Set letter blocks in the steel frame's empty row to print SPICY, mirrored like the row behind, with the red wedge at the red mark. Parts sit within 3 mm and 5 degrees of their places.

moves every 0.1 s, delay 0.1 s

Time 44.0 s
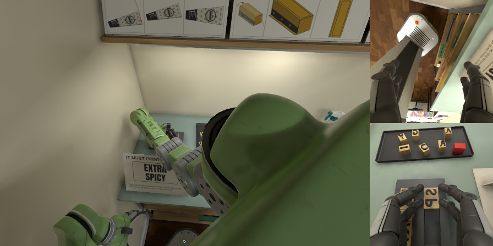C549 R482690382563577495493500400028t518478647i518522647m482522647r482477647e487626324 L457666267530595502492500600126t518574647i518426647m482426647r482574647e461627194 E450549

R500499499
hold
R500499499
hold
Rm500489497r500512497
Rt500497500i500503500m500492497r500509497
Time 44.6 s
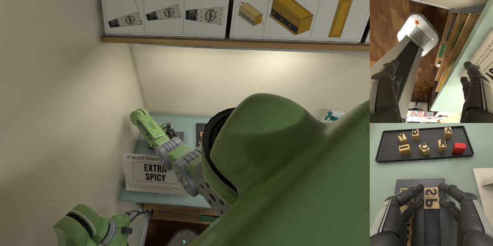C549 R482690382563577495493500400028t518478647i518522647m482523646r482477646e487626324 L457666267530595502492500600126t518574647i518426647m482426647r482574647e461627194 E450549

Rt500493500i500508500m500497498r500503498
Ri500507500m500499498r500502498
Rm500499499r500501498
Rm500500499r500500499
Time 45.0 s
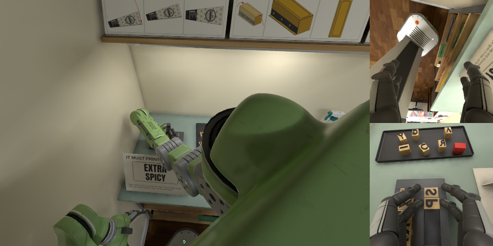C549 R482690382563577495493500400041t518471647i518529647m482524645r482477645e487626324 L457666267530595502492500600126t518574647i518426647m482426647r482574647e461627194 E450549

Rm500501500r500499500
Rm500502500r500498500
Rr500497501
Rm500503501r500496501
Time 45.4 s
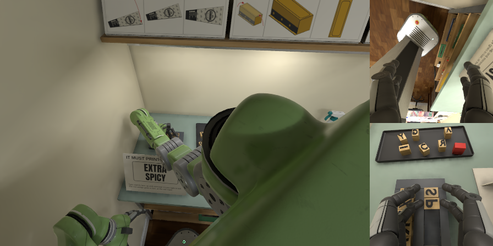C549 R482690382563577495493500400043t518471647i518529647m482526645r482475645e487626324 L457666267530595502492500600126t518574647i518426647m482426647r482574647e461627194 E450549

Rm500503502r500496502
Rm500503501r500497501
hold
R500496499
R501491499r500498500
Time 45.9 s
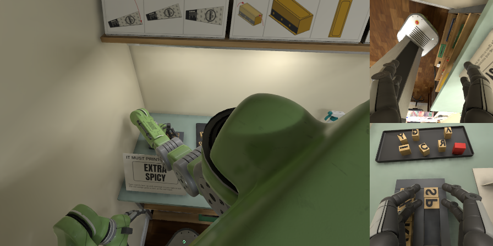C549 R482690382563577495493500400043t518471647i518529647m482529646r482471647e487626324 L457666267530595502492500600126t518574647i518426647m482426647r482574647e461627194 E450549

R502486499500503500500r500499500
R504483500500507501500
R508485501500513503500
R513488503501519504500
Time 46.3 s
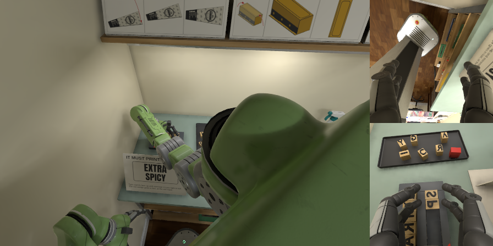C549 R483684382561579489483500401043t518471647i518529647m482529646r482470647e489624326 L457666267530595502492500600126t518574647i518426647m482426647r482574647e461628194 E450549

R517493504502526505500
R518497504503530507500
R519499504504532507500
R519499503504532506500
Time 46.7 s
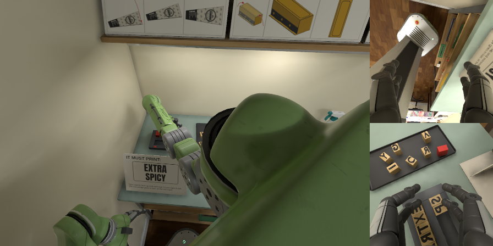C549 R490683384545584471445501417043t518471647i518529647m482529646r482470647e495618333 L457666267530595502492500600126t518574647i518426647m482426647r482574647e461627194 E450549

R518499503505532506500
R518499503506532505500
R517499503506532504500
R517499503506532504500
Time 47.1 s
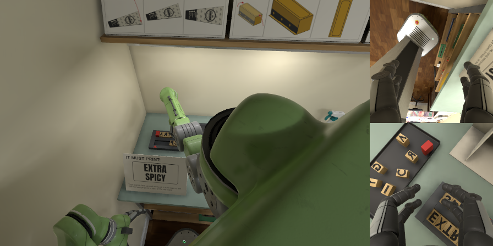C549 R496683385525589462416501446043t518471647i518529647m482529646r482470647e502615336 L457666267530595502492500600126t518574647i518426647m482426647r482574647e461627194 E450549

R516499504507532503500
R516499504506532501500
R515499505503532500500
R515499506500532500500
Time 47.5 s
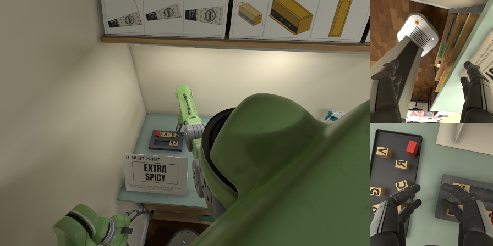C549 R502683388504593463400500491043t518471647i518529647m482529646r482470647e511615335 L457666267530595502492500600126t518574647i518426647m482426647r482574647e461627194 E450549

R515498507497532501500
R516498508495532502500e519478517 Le500501501
R517498508494532502500e521484515
R517498508494532503500e522493510
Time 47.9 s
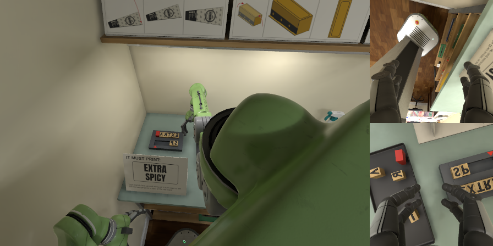C549 R508684391484591461407500537043t518471647i518529647m482529646r482470647e519610340 L457667267530595502492500600126t518574647i518426647m482426647r482574647e461628194 E450549

R517499508495532504500e523502504
R518497508496532504500e523501501
R518498507496532505500e523501497
R518498507497532505500e522504493
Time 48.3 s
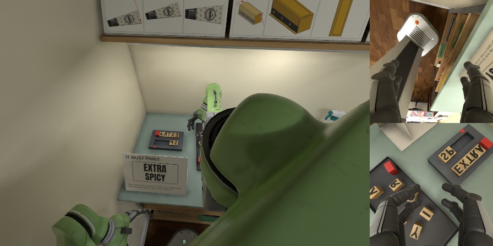C549 R515682396459586468439500579043t518471647i518530647m482529646r482470647e530608342 L457666267530595502492500600126t518574647i518426647m482426647r482574647e461628194 E450549

R517500507497530505500e519508489
R516501506498528505500e517510487
R513503505499522505500e513509488
R510505503500516504500
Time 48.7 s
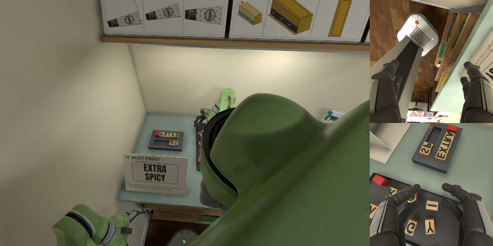C549 R521683399445582483472501596043t518471647i518530647m482529646r482470647e536611338 L457666267530595502492500600126t518574647i518426647m482426647r482574647e461628194 E450549

R505507501500509502500
R502506500
hold
R500500499
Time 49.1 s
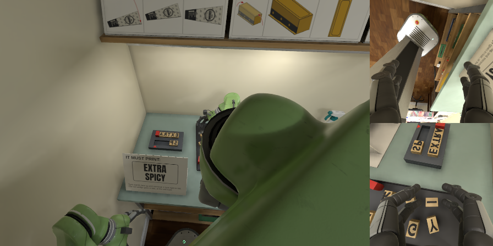C549 R523685401441580489483500598043t518471647i518530647m482529646r482470647e539613336 L457666267530595502492500600126t518574647i518426647m482426647r482574647e461628195 E450549

hold
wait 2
R500504498
R499510498500501500500
R499513499
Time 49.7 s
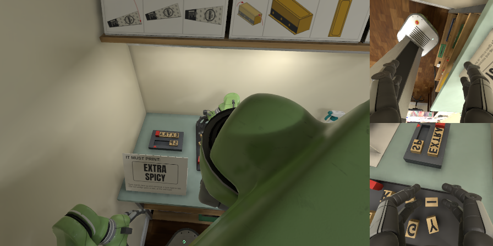C549 R523686401441580489483500598043t518471647i518530647m482529646r482470647e539613336 L457666267530595502492500600126t518574647i518426647m482426647r482574647e461628195 E450549

R500513499
R500511498501500500500
R500509498
R500506498
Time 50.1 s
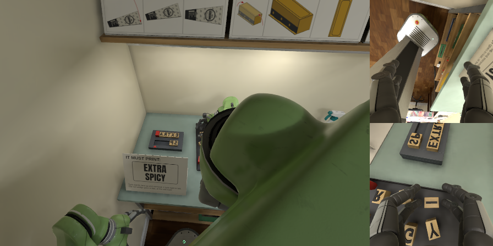C549 R522692400441580490483500599043t518471647i518530647m482529646r482470647e539615337 L457666267530595502492500600126t518574647i518426647m482426647r482574647e461628194 E450549

R500502499
hold
R500499499
hold
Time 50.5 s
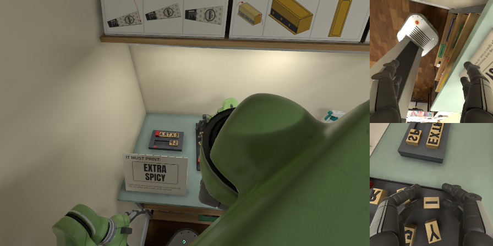C549 R522694401441580490483500599043t518471647i518530647m482529646r482470647e539615338 L457666267530595502492500600126t518574647i518426647m482426647r482574647e461628194 E450549

hold
Rt500505500i500494500m500495500r500505500
hold
Rt500506500i500494500m500495500r500505500
Rt500502500i500498500m500499500r500502500
Rt500506498i500491497m500492498r500509498
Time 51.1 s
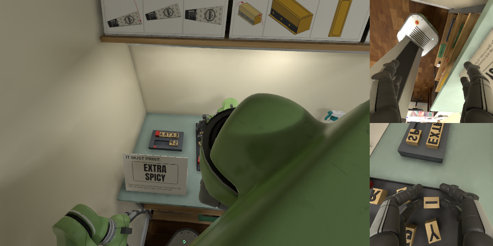C549 R522694401441580490483500599032t518476647i518524647m482525646r482475647e539615338 L457666267530595502492500600126t518574647i518426647m482426647r482574647e461628195 E450549

Rt500511496i500484494m500484495r500516495
R500497499t500511497i500484495m500483495r500516495
R500494498t500496502i500506503m500499501r500500501
R500488498i500512504
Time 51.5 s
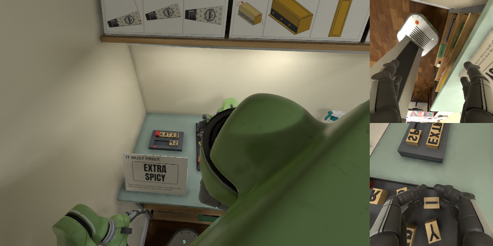C549 R522694401441580490483500599008t518486644i518510642m482523646r482477646e539615338 L457666267530595502492500600126t518574647i518426647m482426647r482574647e461628194 E450549

R500481498t500492502r500501500
R496476497500501500500
R489475495m500498499r500503499
R478479491501502500500m500497499
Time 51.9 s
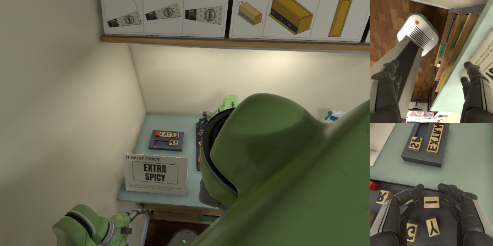C549 R521686400441580491484500599028t518478646i518522646m482524647r482476647e537614333 L457666267530595502492500600126t518574647i518426647m482426647r482574647e460628194 E450549

R465485487502504501500
R454492482503506501500r500503499e477518464
R446496480503507501500m500496499r500504499e475520460
R442499479503508501500
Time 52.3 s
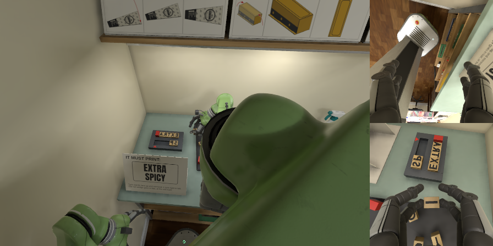C549 R508681396441580497490497599028t518478646i518522646m482524647r482476647e530618323 L457666267530595502492500600126t518574647i518426647m482426647r482574647e461628194 E450549

R440499479503508501500
R443501479503507501500
R447501481503506501500m500495499r500504499
R456503484503506501500r500505499
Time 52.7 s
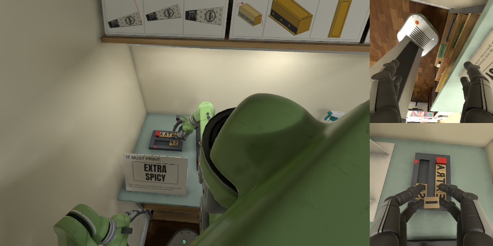C549 R481681387441580508502492600028t518478646i518522646m482524647r482477647e520625304 L457666267530595502492500600126t518574647i518426647m482426647r482574647e461628195 E450549

R468506488502504501500
R481508492501502501500
R492507496
R499505499m500495498
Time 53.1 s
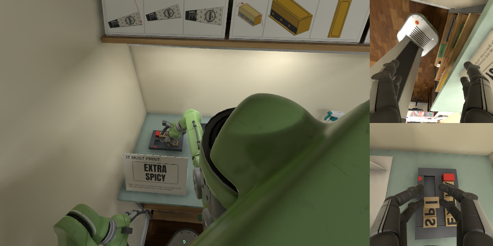C549 R470683383441580513507490599028t518478646i518522646m482523647r482477647e518627299 L457666267530595502492500600126t518574647i518426647m482426647r482574647e461628195 E450549

Rm500494498r500506499
hold
hold
R501503498
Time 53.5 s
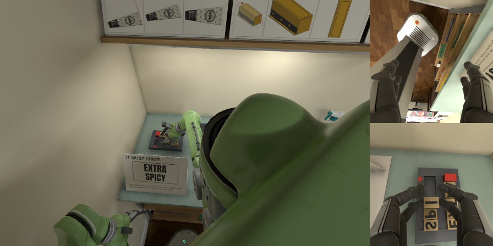C549 R469685383441580513507490599028t518478646i518522646m482523646r482477647e518628299 L457666267530595502492500600126t518574647i518426647m482426647r482574647e461628195 E450549

R502506498m500494499
R501508499500501499500r500507498
R500507499500501498500
R499506499500500497500
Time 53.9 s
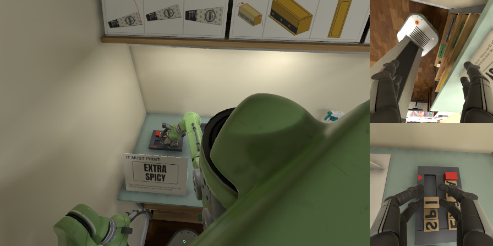C549 R470687383441580513508489599028t518478646i518522646m482523647r482477647e518628299 L457666267530595502492500600126t518574647i518426647m482426647r482574647e461628195 E450549

R500504499r500507498
R500502497m500493498
R500501496
R501501498497500500500r500507498
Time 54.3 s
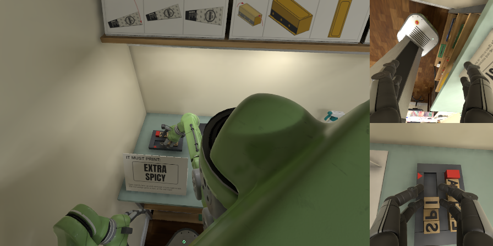C549 R469689383443581513508489599028t518478646i518522646m482523647r482477647e518629299 L457666267530595502492500600126t518574647i518426647m482426647r482574647e461628195 E450549

R502501501495500500500
R502502502493500500500m500492498
R502502502493500500500
Rr500508498
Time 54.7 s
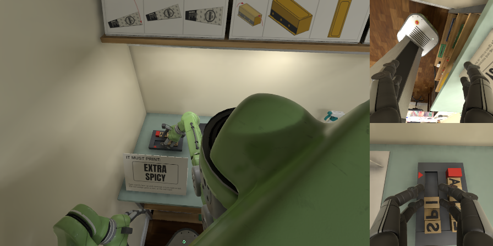C549 R470690383443582508507496600028t518478646i518522646m482523647r482477647e517628303 L457666267530595502492500600126t518574647i518426647m482426647r482574647e461628195 E450549

R501500500
R501500499500500500500m500492498
hold
R500500499
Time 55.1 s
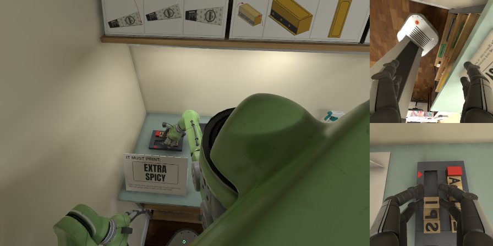C549 R470691383443582505508500600028t518478646i518522646m482523647r482477647e517627305 L457666267530595502492500600126t518574647i518426647m482426647r482574647e461628195 E450549

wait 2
Rt500494500i500506500m500498498r500502498
Rt500493500i500507500m500501498r500499498
Rm500502498r500498498
Rm500502499r500498499
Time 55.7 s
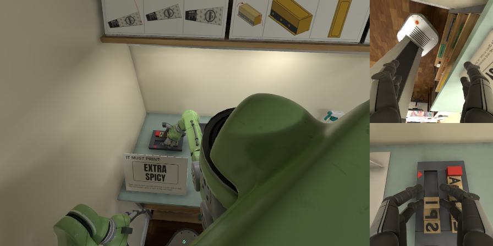C549 R470691383443582505508500600039t518472646i518527646m482524646r482476645e517627305 L457666267530595502492500600126t518574647i518426647m482426647r482574647e461628195 E450549

Rm500502500r500497500
Rm500504501r500496501
hold
Rm500503501r500497501
Rm500503501r500498501
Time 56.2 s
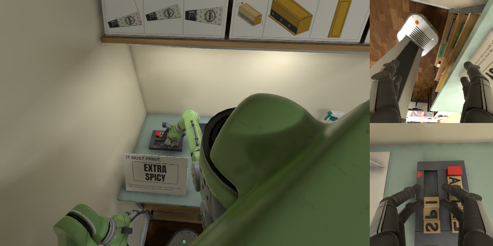C549 R470691383443582505508500600042t518471646i518529646m482527646r482472646e517627305 L457666267530595502492500600126t518574647i518426647m482426647r482574647e461628195 E450549

Rm500503501
Rm500503501r500499501
R500498499m500503501r500499501
R500495499
R503489499500502500500m500503501
R508485499500504500500m500501500
